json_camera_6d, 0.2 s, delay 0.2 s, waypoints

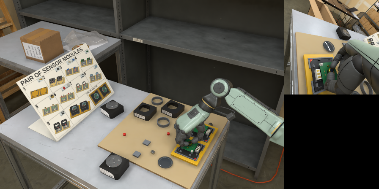R 187 198 1072, 3 82 58, -96 19 -22, 4, tips 22 38 129, 25 70 131, 7 52 89, -14 48 80. Base. Camera 829, -3 -82 -58
{"arm": {"position": [0.187, 0.198, 1.072], "rotation": [0.293, 0.544, -0.787, -0.956, 0.195, -0.221], "gripper": 0.004, "thumb": [0.022, 0.038, 0.129], "index": [0.025, 0.070, 0.131], "middle": [0.007, 0.052, 0.089], "ring": [-0.014, 0.048, 0.080]}, "base": [0.000, 0.000, 0.000]}

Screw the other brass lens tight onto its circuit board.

{"arm": {"position": [0.187, 0.199, 1.073], "rotation": [0.284, 0.549, -0.786, -0.958, 0.192, -0.212], "gripper": 0.000, "thumb": [0.026, 0.066, 0.112], "index": [0.030, 0.046, 0.114], "middle": [0.008, 0.052, 0.084], "ring": [-0.014, 0.048, 0.075]}, "base": [0.001, 0.000, 0.000]}
